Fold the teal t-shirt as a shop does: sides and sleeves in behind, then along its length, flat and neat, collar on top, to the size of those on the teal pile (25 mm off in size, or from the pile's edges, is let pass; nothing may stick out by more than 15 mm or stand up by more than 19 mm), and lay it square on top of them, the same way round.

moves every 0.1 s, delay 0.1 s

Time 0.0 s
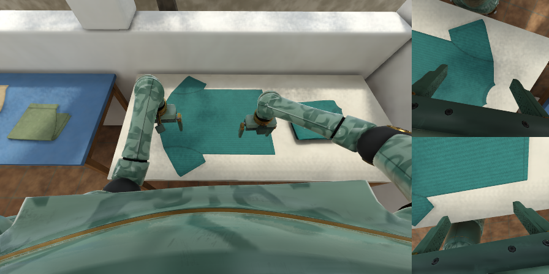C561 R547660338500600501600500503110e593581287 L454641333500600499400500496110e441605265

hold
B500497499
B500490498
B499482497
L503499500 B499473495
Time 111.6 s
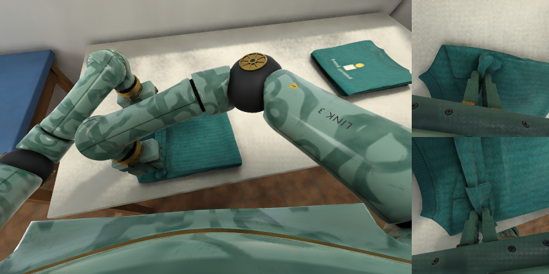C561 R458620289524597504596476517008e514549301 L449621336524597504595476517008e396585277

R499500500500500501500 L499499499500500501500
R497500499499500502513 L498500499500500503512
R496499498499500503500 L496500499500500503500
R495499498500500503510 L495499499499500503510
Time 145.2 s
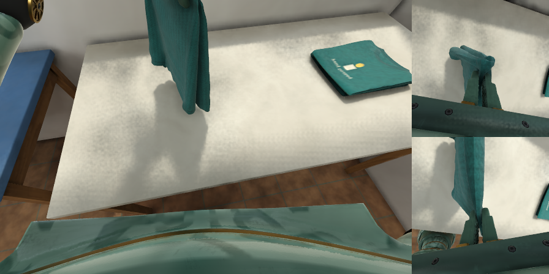C561 R486535340518595526570469564008e544499305 L461537384518595526597478510008e435517307

B505488498
B506484497
B508480496
B509476495
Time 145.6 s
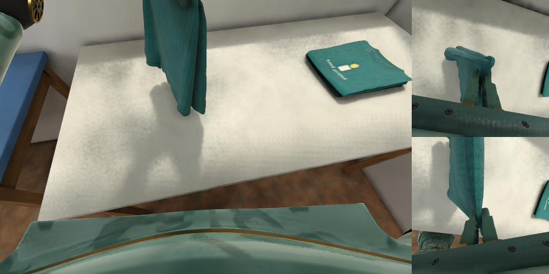C561 R486535340518595526570469564008e543499304 L461537384519595526597478510008e434517307

B510472494
B511468494
B513465493
B514462492
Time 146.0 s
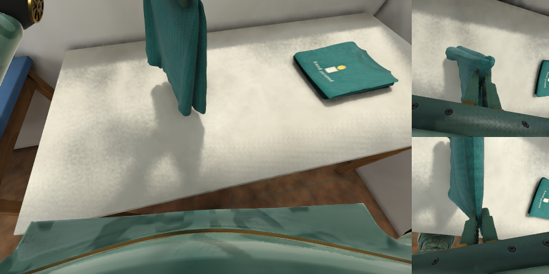C561 R486535340518595526570469564008e542499304 L461537384518595526597478510008e433517306

B515459492
B516456492
B517453491
B518450490
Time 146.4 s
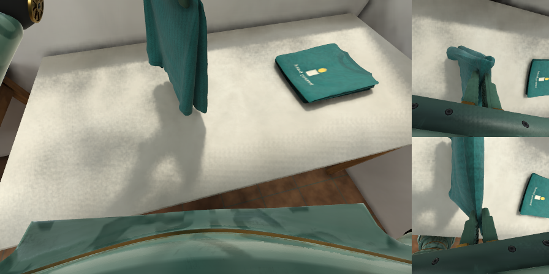C561 R486535340518595526570469564008e541499304 L461537384518595526597478510008e432517306

B518448489
B519447489
B520445489
B521442489
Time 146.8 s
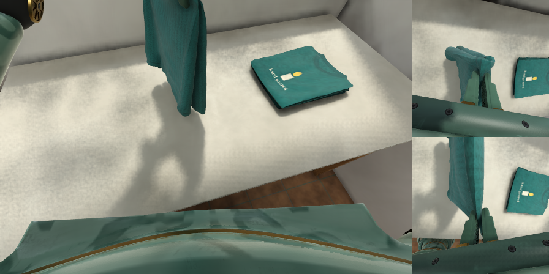C561 R486535340518595526570469564008e540499304 L461537384518595526597478510008e431517306

B521442489
B521440488
B521440487
R501499498 B522440488
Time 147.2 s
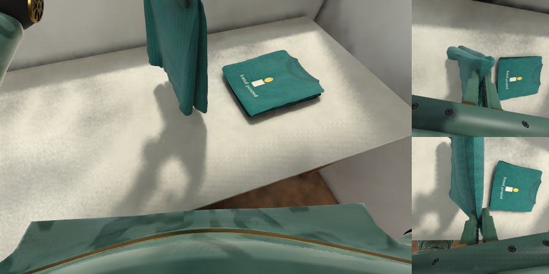C561 R486535340518595526570469564008e544499305 L461537384518595526597478510008e435517307

B522439488
B522438488
B522439488
B522440488
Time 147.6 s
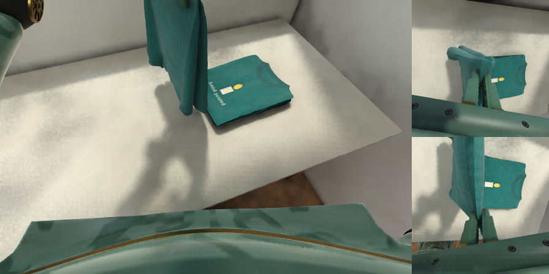C561 R486535340518595526570469564008e544499305 L461537384518595526597478510008e435517307

B521440488
B521442488
B521443488
B520444489
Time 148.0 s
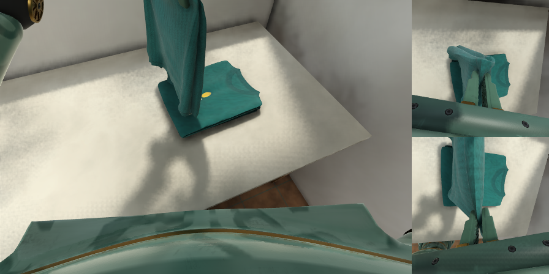C561 R486535340518595526570469564008e544499305 L461537384518595526597478510008e435517307

B519446490
B518449490
B518451490
B517454491
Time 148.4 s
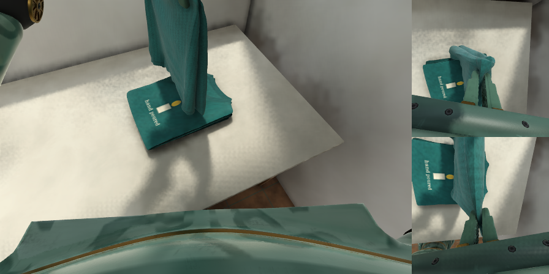C561 R486535340518595526570469564008e541499304 L461537384518595526597479510008e432517306

B516456491
B514459491
B513462492
B513466493
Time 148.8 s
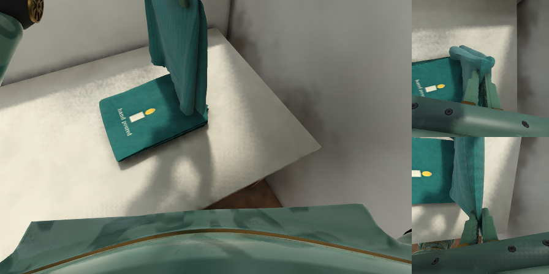C561 R486535340518595526570469564008e541499304 L461537384518595526597478510008e432517306

B511470494
B510473495
B509477496
B507480496
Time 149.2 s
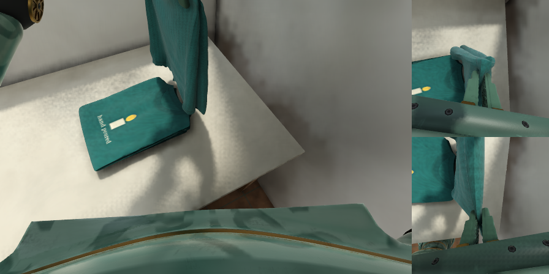C561 R486535340518595526570469564008e542499304 L461537384518595526597479510008e433517306

B505484497
B504488498
B503492498
hold
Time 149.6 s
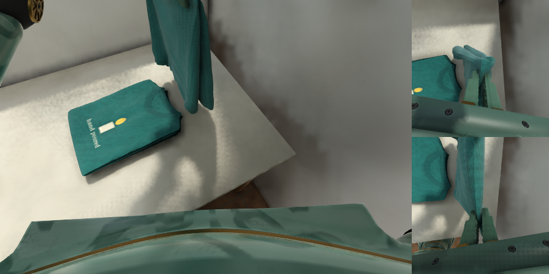C561 R486535340518595526570469564008e543499305 L461537384518595526597479510008e434517307

hold
hold
hold
hold
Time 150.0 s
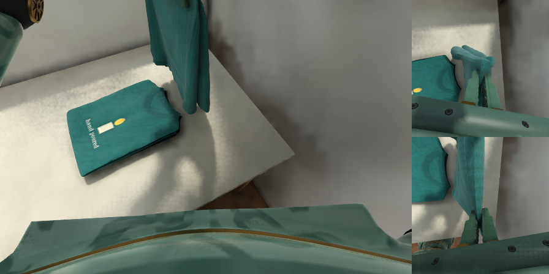C561 R486535340518595526570469564008e544499305 L461537384518595526597478510008e435517307

hold
hold
hold
hold
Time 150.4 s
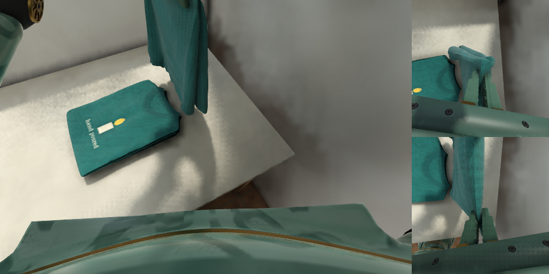C561 R486535340518595526570469564008e544499305 L461537384518595526597478510008e435517307

hold
hold
hold
hold
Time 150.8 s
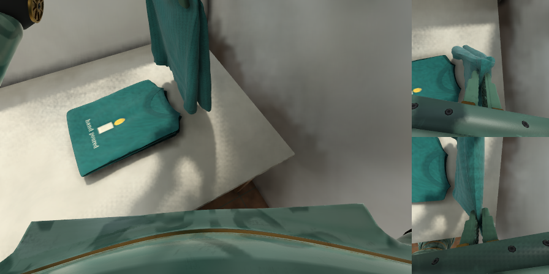C561 R486535340518595526570469564008e544499305 L461537384518595526597478510008e435517307

hold
hold
hold
hold
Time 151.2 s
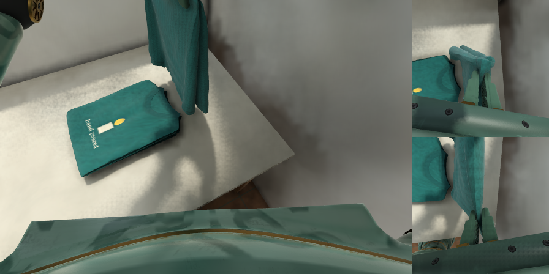C561 R486535340518595526570469564008e544499305 L461537384518595526597478510008e435517307

hold
hold
hold
hold
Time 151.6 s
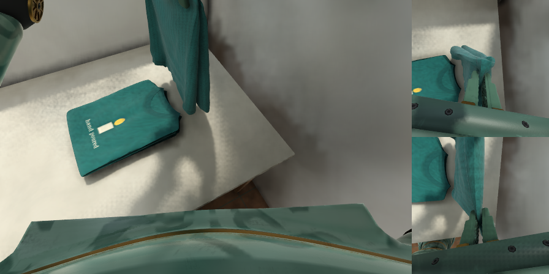C561 R486535340518595526570469564008e544499305 L461537384518595526597478510008e435517307

hold
hold
hold
hold
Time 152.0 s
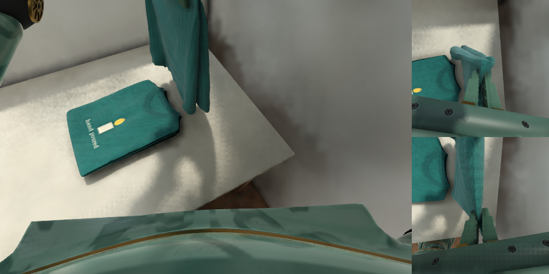C561 R486535340518595526570469564008e544499305 L461537384518595526597478510008e435517307

hold
R500500499
R500502499 L500502499
R500505499 L500505499
R499509499 L499510499
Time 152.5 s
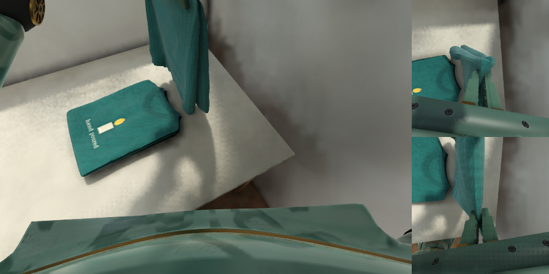C561 R486536340518595526570469564008e544499305 L461538384518595526597478510008e434518307

R499513498 L499513499
R498515498 L498515499
R498515498 L498515498
R497514497 L498514497
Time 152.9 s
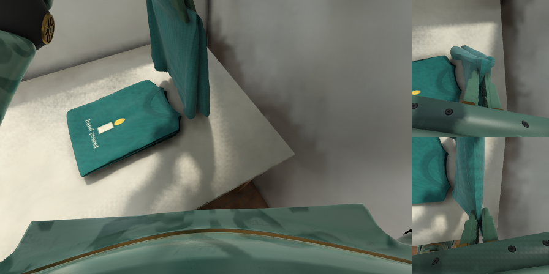C561 R485542340518595526570469564008e544502306 L460544384518595526597479510008e432525308

R497514497 L497514497501501501500
R496515496501499501500 L495515497
R494515495 L494516496
R493516495 L493516495
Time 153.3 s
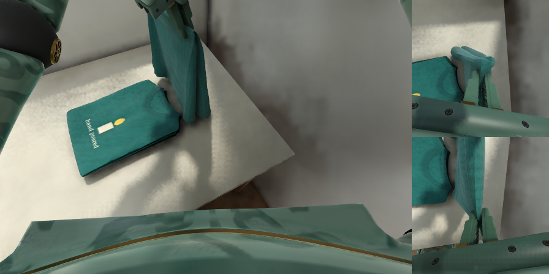C561 R484549338517595528570469564008e544506308 L458551383518595527597479509008e428533309

R492517494500500501500e495514504 L491516495501499501500
R491517493 L491516495
R491516493 L491517494
R491516494501500501500 L490517494500500501500
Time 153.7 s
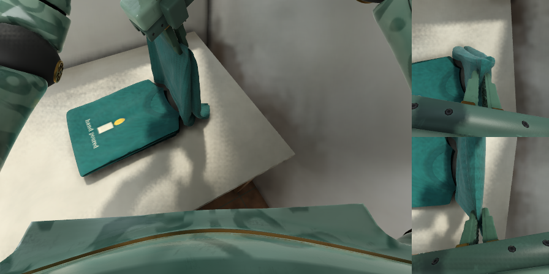C561 R480557336517595528570469564008e542511309 L455558381517595528597480510008e422541308

R491516494 L491516494
R492516494 L492515495501500501500
R492515494500500501500 L492515495
R493514494 L492515495500499500500
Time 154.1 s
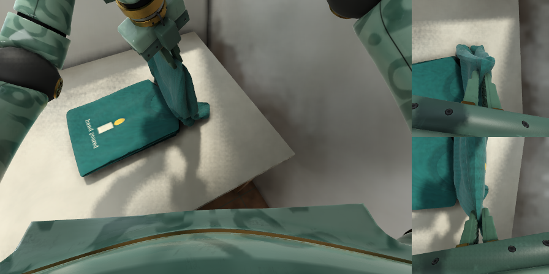C561 R476564334516595529571469564008e540516310 L451565378515594529598481510008e417548306

R493514494501501501500 L493515495500497500500
R492515494501501502500 L492515495501496500500
R492516494501501502500e495514501 L492515494501497500500
R492516494501501501500e494515501 L491516494500497500500
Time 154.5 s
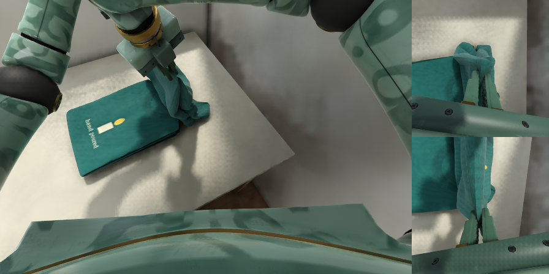C561 R472571332514595529572470563008e537520311 L447573376514594530597481514008e413555303

R491516494501501501500 L491516495500497500500
R491516494501502502500 L491517495500497500500
R492515494 L491514495501496500500
R493515493501501501500 L492514494501496500500
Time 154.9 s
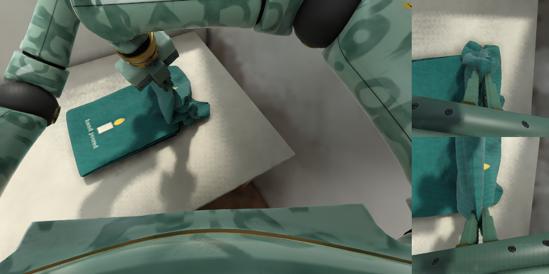C561 R469578330513594531574470560008e534525310 L443580374513594531596481519008e409560300

R493513494501501501500 L493514495500497500500
R493512495501501502500 L493513496500497500500
R494511496501502502500 L494511496501497500500
R495509496 L495509496501497500500
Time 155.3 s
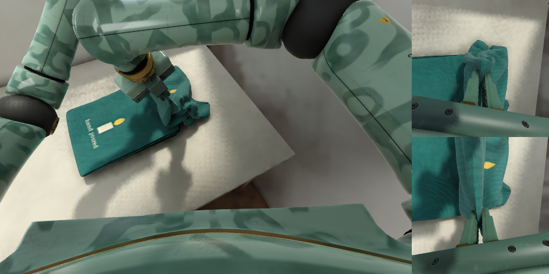C561 R465584328511594532576471559008e532529310 L440586372512594532595480524008e406565297

R495507496501501502500 L495507497501496500500
R497505497502501502500 L496505498500496499500
R499503498501501501500 L498503499500497500500
hold
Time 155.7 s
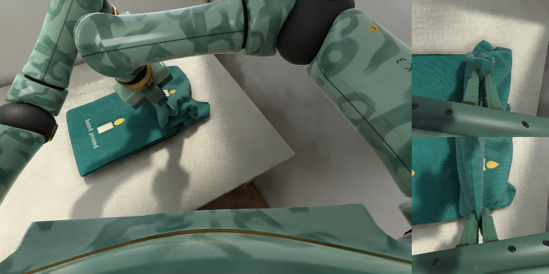C561 R464588327510594533577471557008e530531310 L438589371511594533593479529008e404568295

hold
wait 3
B499503500
B495509500
B491518500
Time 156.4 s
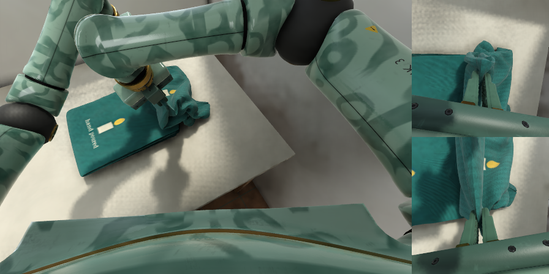C561 R463588327510594533577472557008e530532310 L438589371510594533593480530008e403568294

B487526500
B483532500
B481536500
B480538500
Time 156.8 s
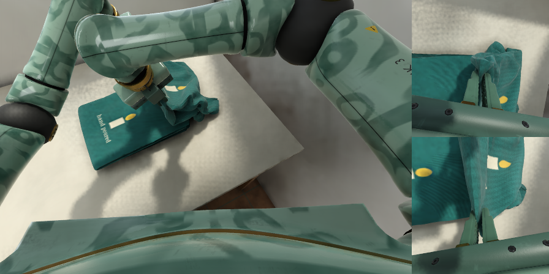C561 R463588327510594533577472557008e530532310 L438589371510594533593480530008e404568294

B480539500
B481538499
B483534500
B485529500
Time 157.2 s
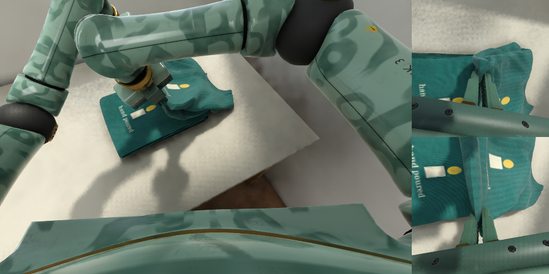C561 R464588327510594533577472557008e531532310 L438589371510594533593480530008e404568295

B488523500
B492515500
hold
hold
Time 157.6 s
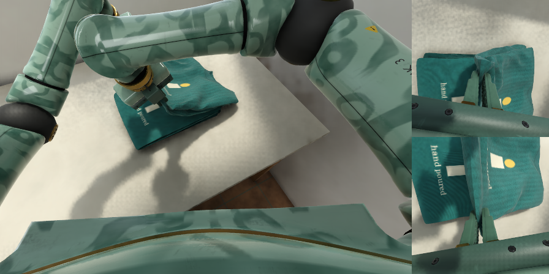C561 R464588327510594533577471557008e531532310 L438589371510594534593479530008e404568295

hold
hold
hold
hold
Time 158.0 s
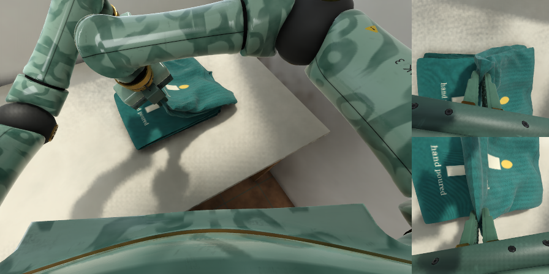C561 R463588327510594533577472557008e530532310 L438589371510594533593480530008e404568294

hold
hold
hold
R499500499 L499500499501499500500
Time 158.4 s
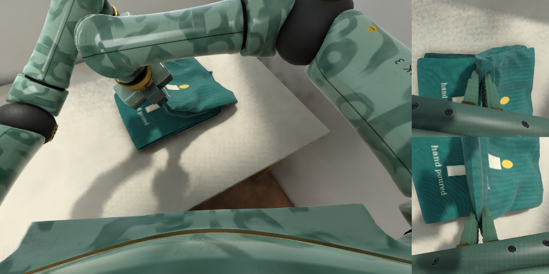C561 R463588327510594533577472557008e530532310 L438589371510594533593480530008e404568294

R498502498501501502500 L498502498501497501500
R497505496 L497505496501497501500
R496506495501501502500 L496507495501497500500
R494508494501501502500 L494509494501497500500
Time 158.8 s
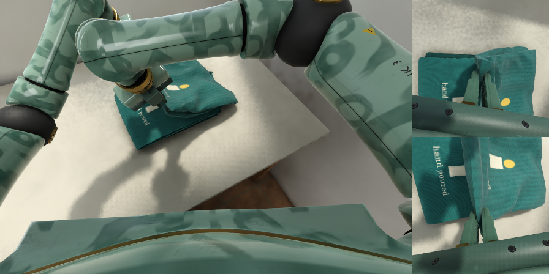C561 R463589326509594534578472556008e530533310 L437590370508593535593480532008e403569293

R493510493501501502500 L493510493500497501500
R492511492501500502500 L492511492500497501500
R492511492501500502500 L492511492501497501500
R492511492501501502500 L492512492501497501500
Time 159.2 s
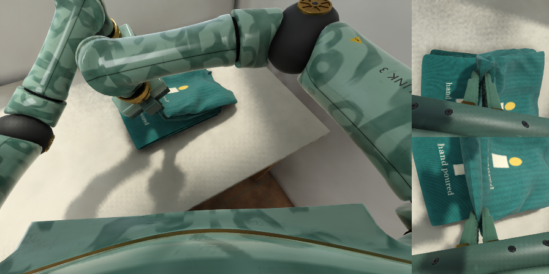C561 R459594323507593535580474555008e528536309 L434595367506593536591480536008e400573290

R492511492501501503500 L493511493501497500500
R493510492501501503500 L493511493501497500500
R494510493501501502500 L493510493501497501500
R494510494501501502500 L494509494501497501500
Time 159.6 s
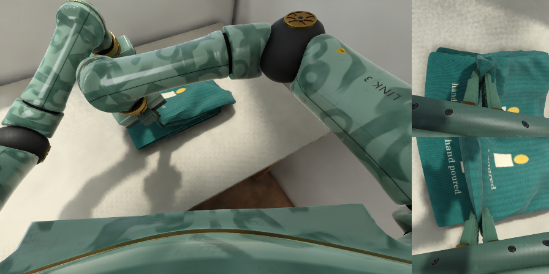C561 R456599320504593537581476553008e525540308 L431601364504593537589480540008e396577284

R494508494501501502500 L494510495500497501500
R494508494501501502500 L494509495501498501500
R494509494501501502500 L494509494501498500500
R494509494501501503500 L493509495501497500500
